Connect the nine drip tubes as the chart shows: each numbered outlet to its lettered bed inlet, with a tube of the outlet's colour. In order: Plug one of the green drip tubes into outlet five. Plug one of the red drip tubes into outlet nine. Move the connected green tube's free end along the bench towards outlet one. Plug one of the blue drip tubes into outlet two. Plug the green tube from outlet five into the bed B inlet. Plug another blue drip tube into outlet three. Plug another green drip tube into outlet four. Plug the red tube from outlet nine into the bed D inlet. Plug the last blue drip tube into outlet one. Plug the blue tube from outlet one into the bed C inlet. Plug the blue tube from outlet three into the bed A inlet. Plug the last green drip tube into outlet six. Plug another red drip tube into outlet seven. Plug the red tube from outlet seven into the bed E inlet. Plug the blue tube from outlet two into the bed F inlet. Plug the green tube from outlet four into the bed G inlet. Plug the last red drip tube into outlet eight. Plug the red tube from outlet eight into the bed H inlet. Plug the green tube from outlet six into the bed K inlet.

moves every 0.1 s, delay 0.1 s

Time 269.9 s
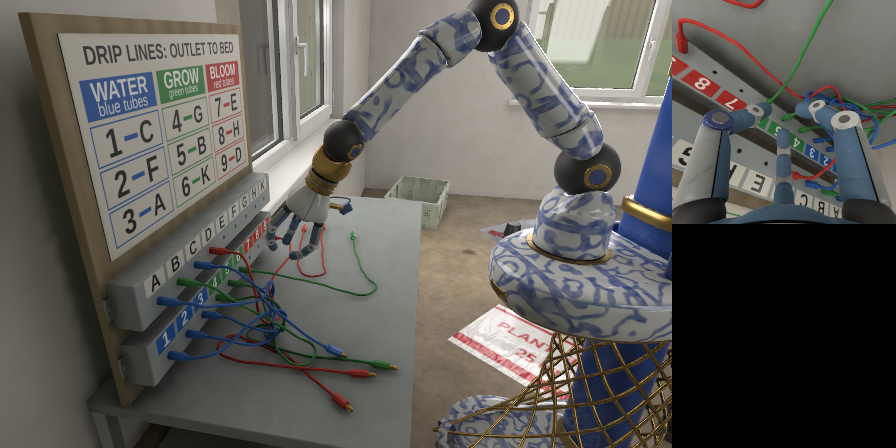C524 R474597448453588510496509400033t500475647i521512647m478512647e566494456

hold
B500499500
B498495500
R500500500 B495486500
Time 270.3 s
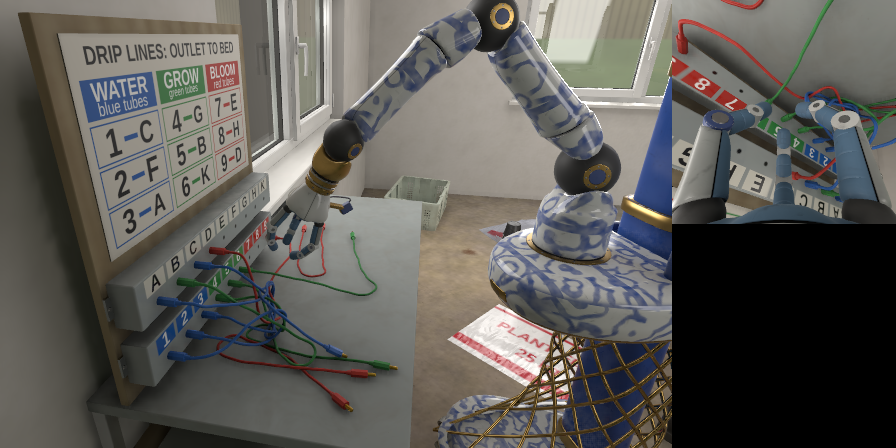C524 R474598448454588510496509400033t500475647i521512647m478512647e566494457

B491476500
B488467500
B486461500
B485458500
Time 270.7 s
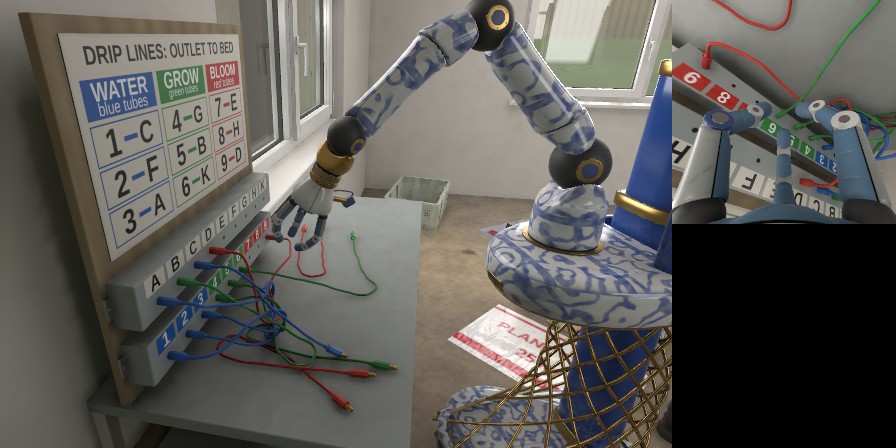C524 R476597462454588510496509400033t500475647i521512647m478512647e569494471

B484458500
B484459500
B486462500
B489468500
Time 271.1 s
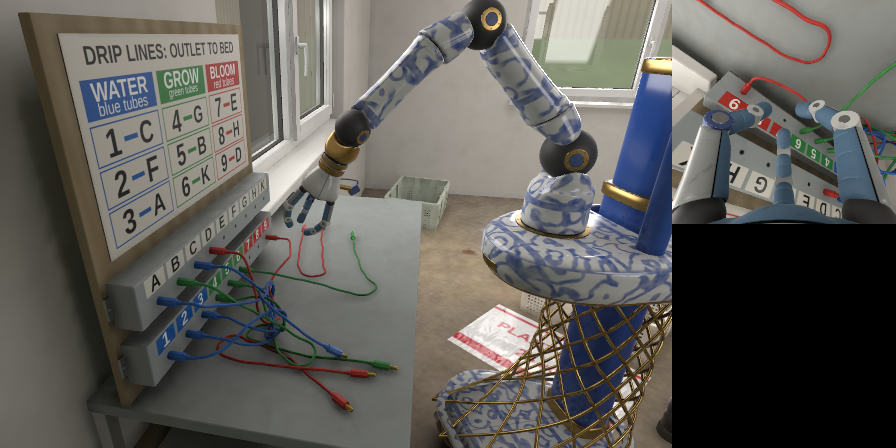C524 R480597481454588510496509400033t500475647i521512647m478512647e572494489

B492477500
B495488500
hold
hold
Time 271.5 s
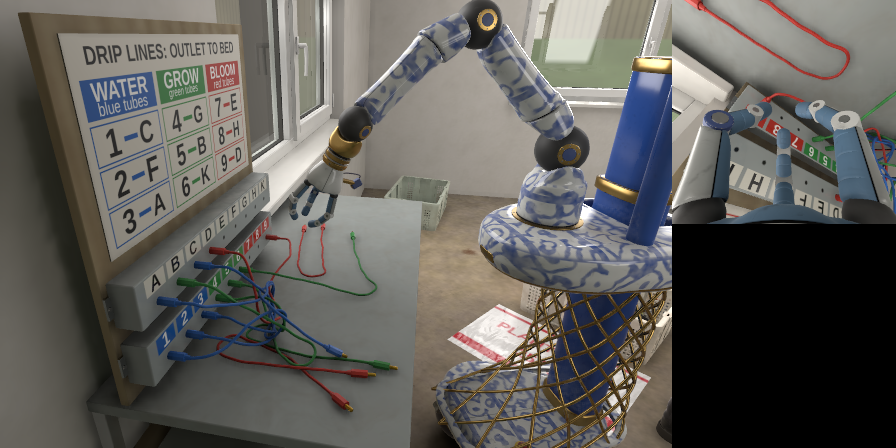C524 R481597487454588510496509400033t500475647i521512647m478512647e573494496

hold
hold
hold
hold
R499502507499501500500
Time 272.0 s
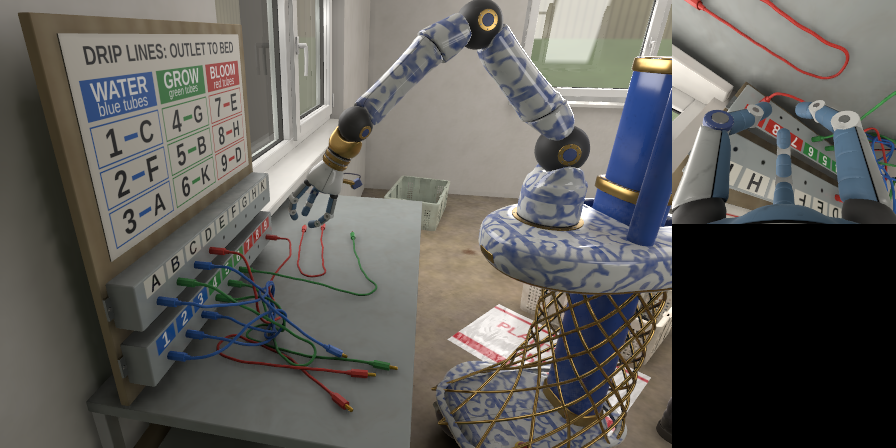C524 R481597487454588510496509400033t500475647i521512647m478512647e573494496

R499504515498503499500
R498506521495509498500
R497506524492515496500
R496507527489522494500
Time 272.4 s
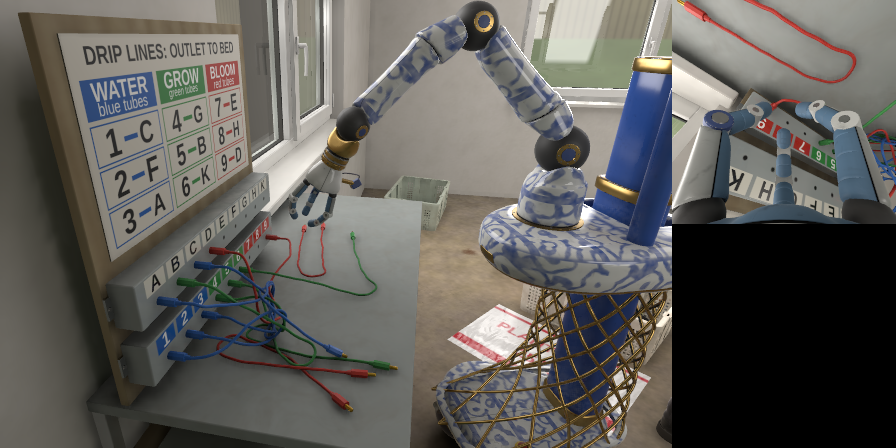C524 R480600494456590509487504401033t500475647i521512647m478512647e572496501

R496508529487527493500
R496508529487530492500
R496507528487532492500
R496508527488533491500
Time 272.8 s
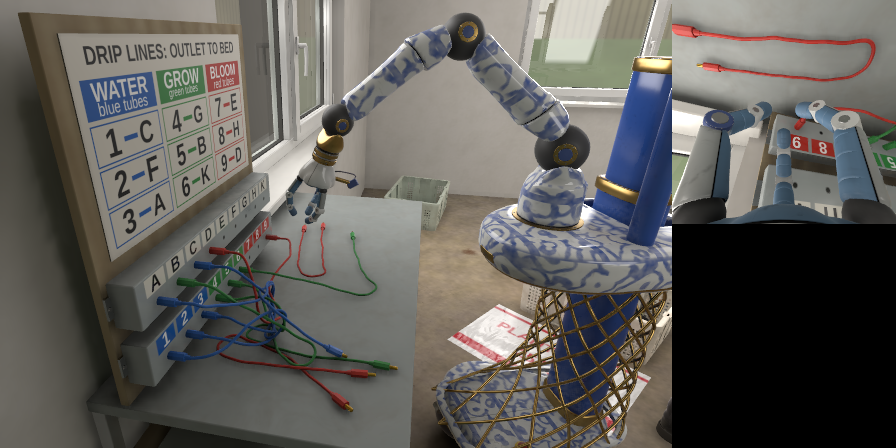C524 R479603506470595507448490415033t500475647i521512647m478512647e567503508

R496508528490534491500
R496508528491534491500
R496508528493534490500
R496508529494532490500
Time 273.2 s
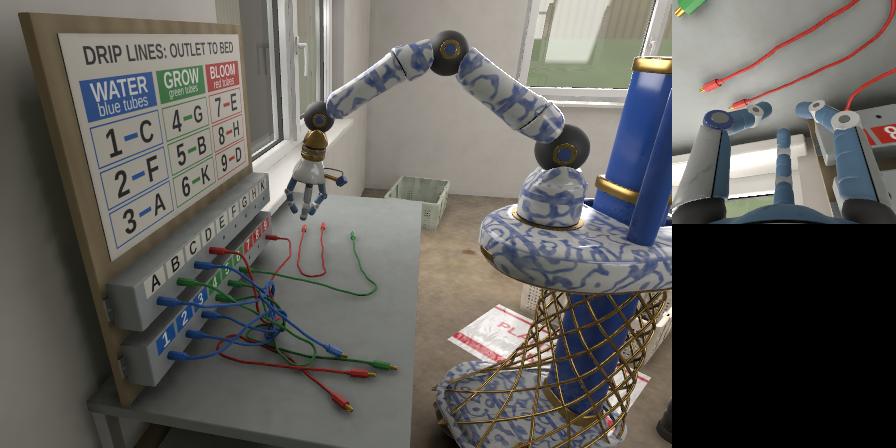C524 R478606518486599503412489453033t500475647i521512647m478512647e560513512

R496508528496528492500
R497507526498522493500
R498507522499516495500
R498509521500509497500
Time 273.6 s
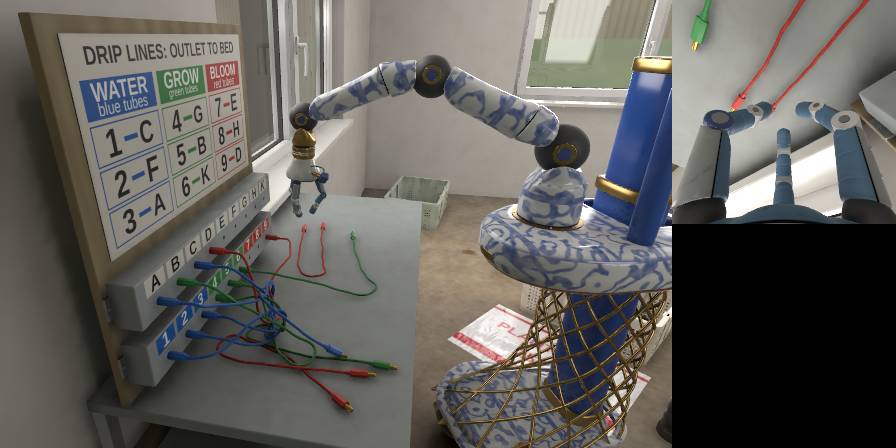C524 R477610529499600500400499490033t500475647i521512647m478512647e554525515

R498510521500504499500
R498512515
R499512508
R500507502
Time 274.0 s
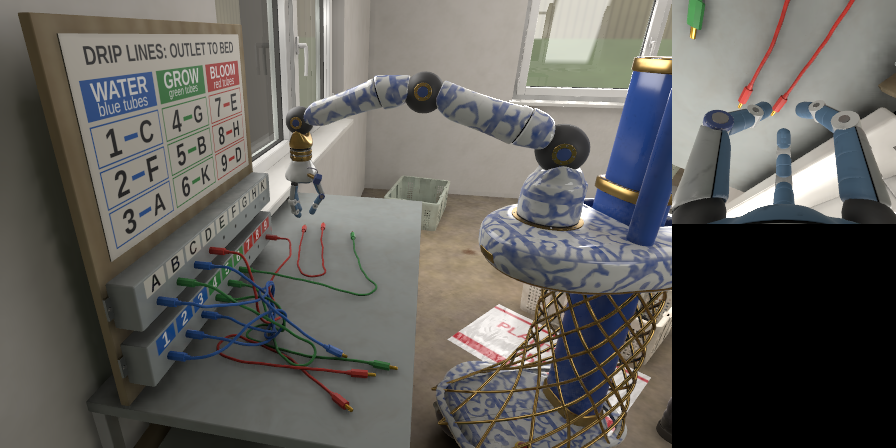C524 R476614537500600500400500497033t500475647i521512647m478512647e552532517

R500503500
hold
hold
R499507501
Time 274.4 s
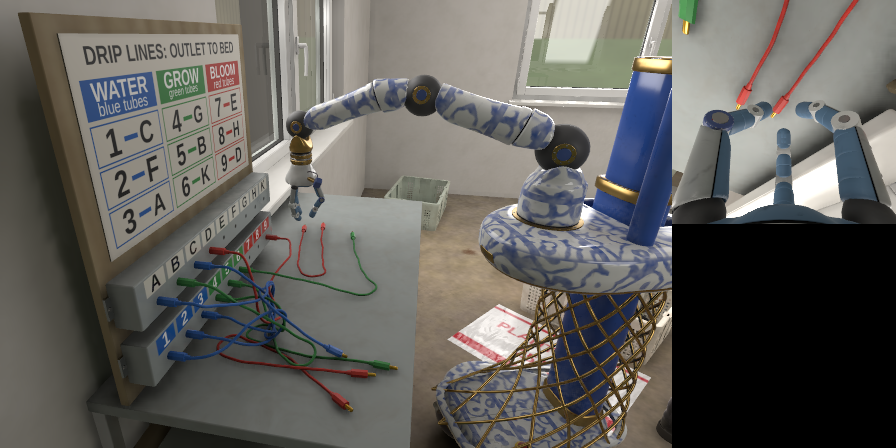C524 R476616537500600500400500497033t500475647i521512647m478512647e552532518

R498516502
R498522502500499500500
R498523501
R499519500
